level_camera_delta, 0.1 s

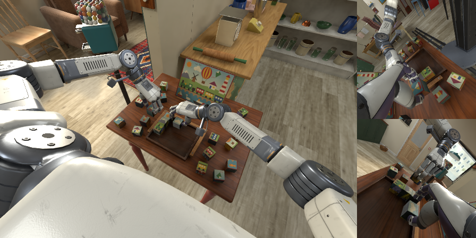R -3 578 416, -31 94 18, -80 -35 48, 48, tips 15 15 124, 24 77 126, 6 79 126, -10 41 66, -22 39 59. L -122 530 446, -1 100 0, -83 -1 56, 33, tips 15 -22 124, 23 -70 125, 6 -70 125, -10 -42 56, -22 -41 51. Camera 629, 0 81 59, 100 0 0

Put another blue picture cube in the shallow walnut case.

R485501509500500500499t500500500i500500500m500500500r500500499l500500500 L506500431500496500485t501486497i499507498m500507498r500499499l500500500
